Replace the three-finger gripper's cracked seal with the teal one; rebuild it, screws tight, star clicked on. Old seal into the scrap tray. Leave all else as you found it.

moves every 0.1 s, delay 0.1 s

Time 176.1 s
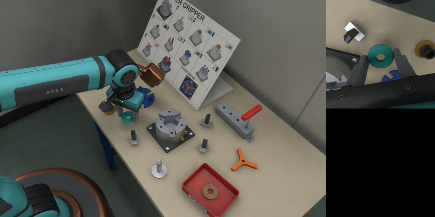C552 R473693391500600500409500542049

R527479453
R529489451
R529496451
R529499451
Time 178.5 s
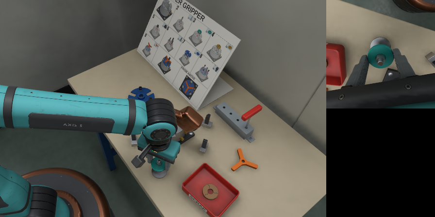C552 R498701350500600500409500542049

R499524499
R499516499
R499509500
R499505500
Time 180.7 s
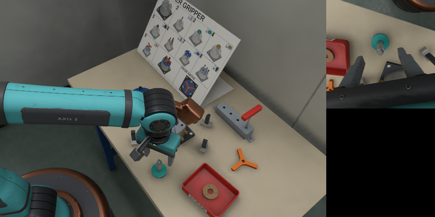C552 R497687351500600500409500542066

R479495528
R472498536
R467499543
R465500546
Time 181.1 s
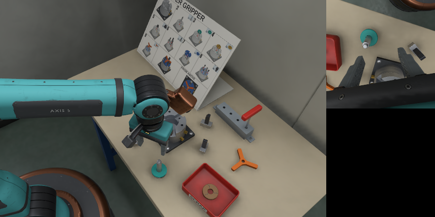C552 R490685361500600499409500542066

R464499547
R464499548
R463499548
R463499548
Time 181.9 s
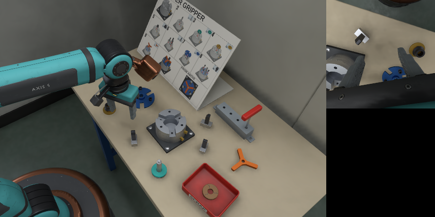C552 R465686394501600499409501542066

R466529544
R470535539
R477532530
R483525521
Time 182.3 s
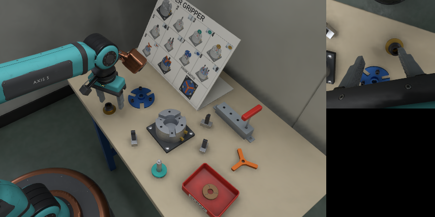C552 R454696409500600499409501542066

R490515513
hold
hold
hold
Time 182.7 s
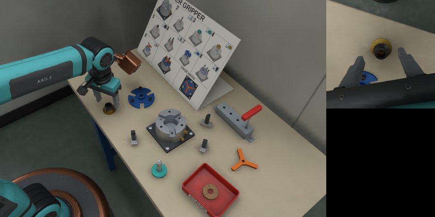C552 R451702413500600499409500542066

hold
R499503499
R498508499
R498516499
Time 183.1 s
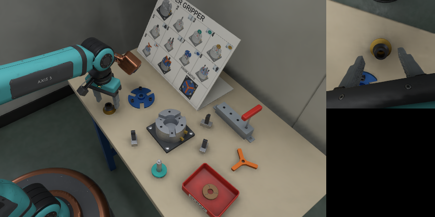C552 R451703413500600500409500542066

R499521500
R500520500
R500515500
R499508499
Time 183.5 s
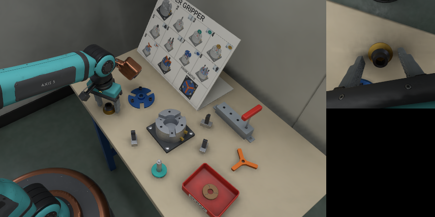C552 R451710414500600500409500542066

hold
hold
hold
R500498500500500500460
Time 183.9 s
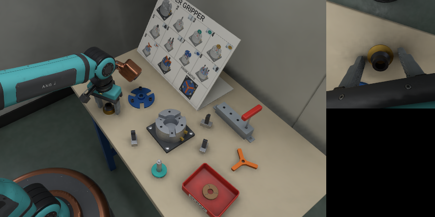C552 R451711413500600500409500542066

R500498500500500500460
R499499499500500500460
R499499499500500500490
R499499499500500500490
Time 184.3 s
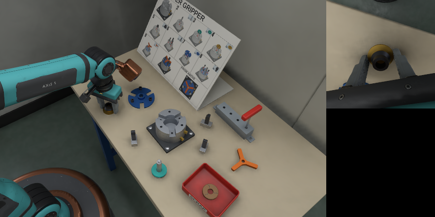C552 R451711413500600500409500542048

R500499500500500500490
hold
hold
R499499499
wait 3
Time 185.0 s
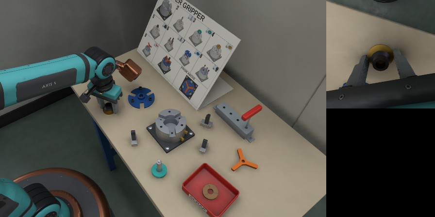C552 R451711413500600499409500542048

R499493499
R500486499
R502473495
R506462490
R513452482
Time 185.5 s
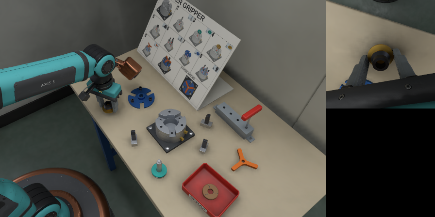C552 R451705413500600500409500542048

R519450474
R526457465
R530467458
R533480454
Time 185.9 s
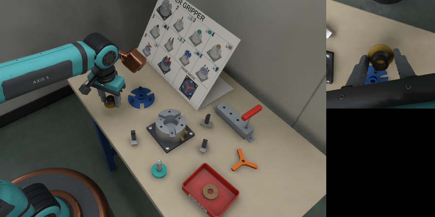C552 R458690403500600500409499542048

R534489453
R534496452
R534499452
R534500452
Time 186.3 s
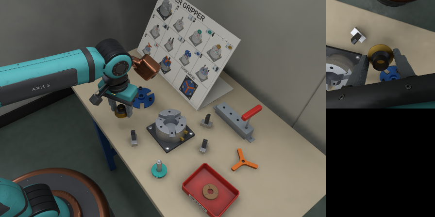C552 R470686387499600500409499542048

R534500453
R535499453
R535499452
R534499452
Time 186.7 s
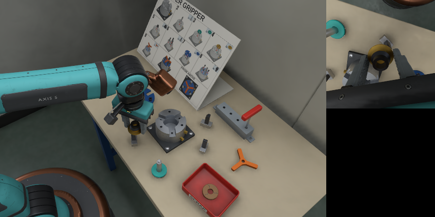C552 R482686371499600501409499542048

R533500454
R529503459
R525506465
R517509475
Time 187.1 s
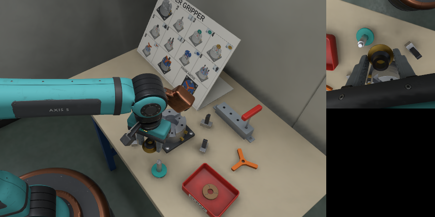C552 R494686356499600500409499542048

R511510483
R505507491
hold
hold
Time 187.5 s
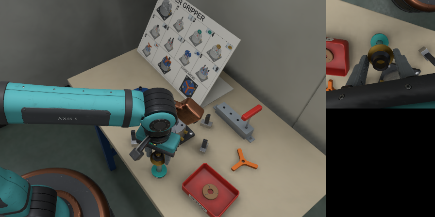C552 R498690350500600500409500542048

hold
R499502500
R499505500
R499507499
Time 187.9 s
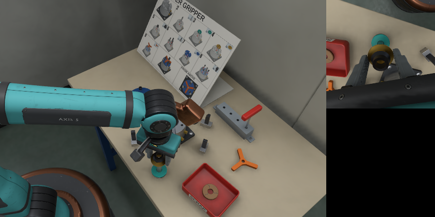C552 R498691350500600500409500542048

R499508499
R499510500
R499514500
R499523500
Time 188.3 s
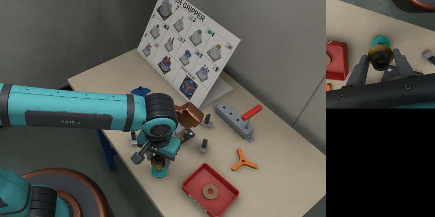C552 R498695350500600500409500542048

R499531500
R499530500
R499523500
R499513500
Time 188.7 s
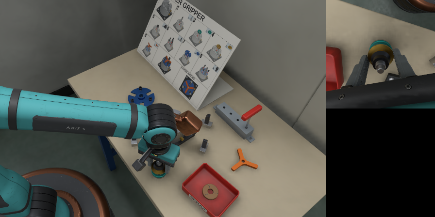C552 R498705350500600500409500542048

R499507500
hold
hold
hold
R499500500500500500518
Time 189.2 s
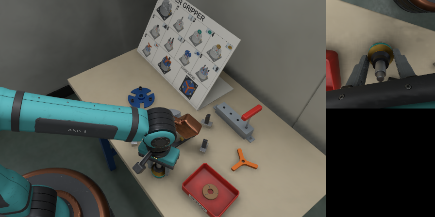C552 R498707350500600500409500542048

hold
hold
hold
R499498499
R499495499
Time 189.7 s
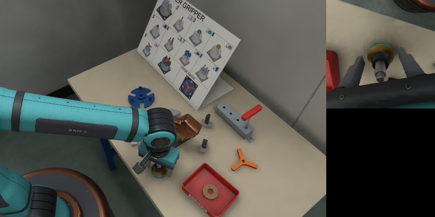C552 R498707350500600500409500542066

R499490500
R499483500
R499478500
R499479500
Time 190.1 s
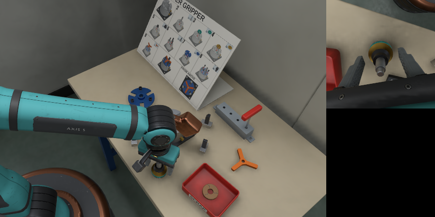C552 R498703350500600500409500542066

R500484500
R499491500
hold
hold
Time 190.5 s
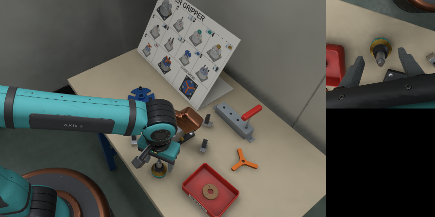C552 R498699350500600500409500542066

hold
hold
R500499500500500500460
R500499500500500500460
R499499500500500500460
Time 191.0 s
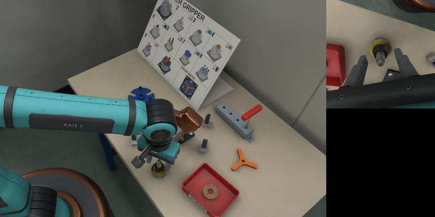C552 R498699350500600500409500542032

R499499500500500499468
hold
hold
hold
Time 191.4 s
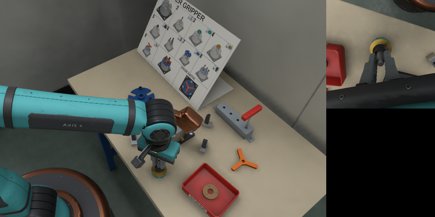C552 R498699350500600500409500542015

hold
R499492500
R499484501
R500469504
R501458508
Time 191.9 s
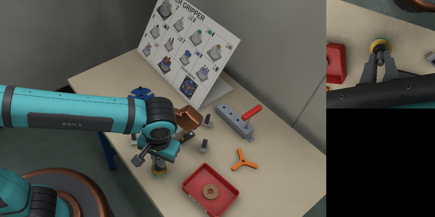C552 R498694350500600500409501542015

R504449518
R507448529
R511457542
R513469551
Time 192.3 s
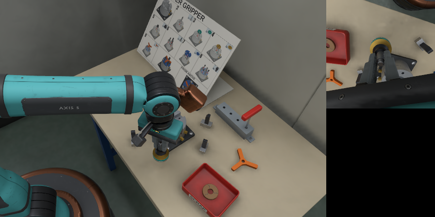C552 R500678359500600499409501542015

R514483556
R514493557
R512503552
R510509545
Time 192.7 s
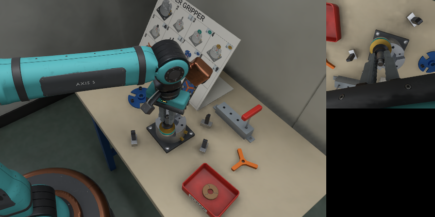C552 R505674379500600499409501542015

R507513532
R505512521
R502508511
hold
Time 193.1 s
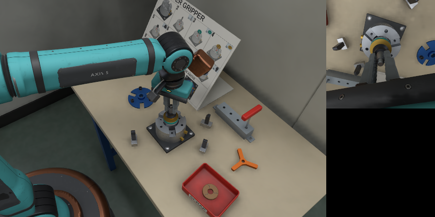C552 R508679388500600499409501542015

hold
hold
R499501499
R499504499
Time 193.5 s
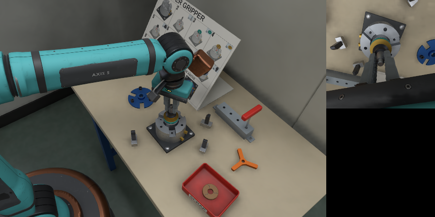C552 R508679388500600500409501542015

R499506499
R499507499
R499508499
R499511500
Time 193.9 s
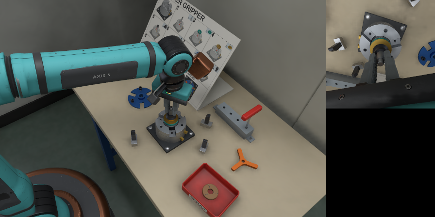C552 R508682388500600500409500542015

R499517500
R499521500
R499521499500500501500
R499516500
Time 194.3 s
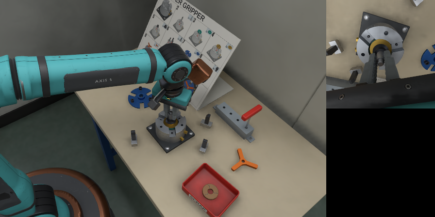C552 R508690388500600500409500542015

R499510500
R499505500
R499501499
R499500499
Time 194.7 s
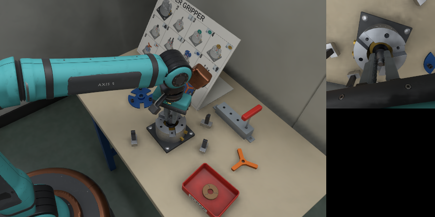C552 R508693388499600500409500542015

hold
hold
R499500500500500500517
hold
hold
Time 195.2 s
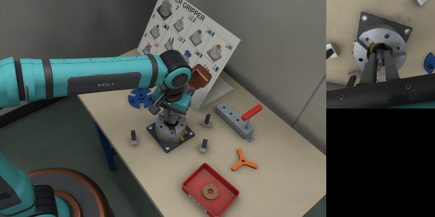C552 R507693388500600500409500542030

hold
R499495499
R499489499
R499480500
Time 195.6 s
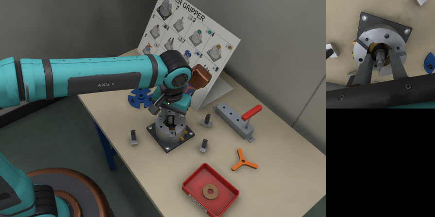C552 R507692388500600500409500542032

R499470500
R502468500500497500497
R506474501500491500497
R515485503500480500500
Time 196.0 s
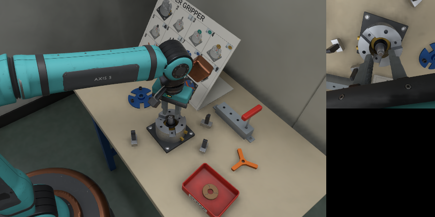C552 R508683388500600500408500539029

R524493506500466500500
R533498507500454500500
R539499508500445500500
R543503509500441500500
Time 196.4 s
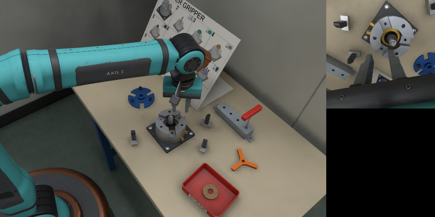C552 R519681391500600500400500490029

R544509510500439500500
R542518510500441500500
R539526509500445500500
R532528507500455500500
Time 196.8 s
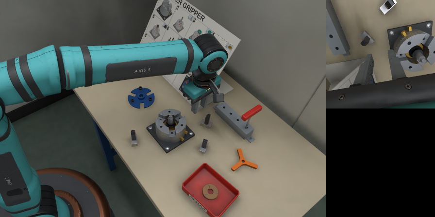C552 R534687394500600500432500427029

R523523504500467500500
R513515502500480500500
hold
hold
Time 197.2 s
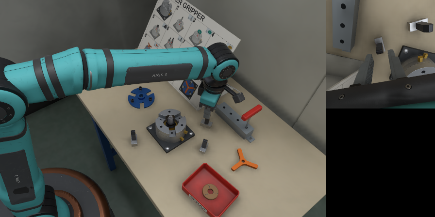C552 R540693395500600500458500409029

hold
hold
R499503500
R499508500500499500500
R499517500
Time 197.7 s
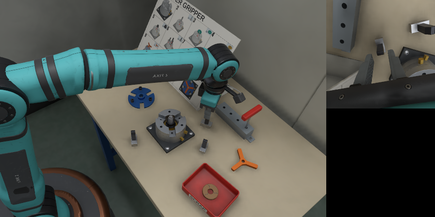C552 R540695395500600500458500409029

R499523500
R499522500
R499517500
R499508500
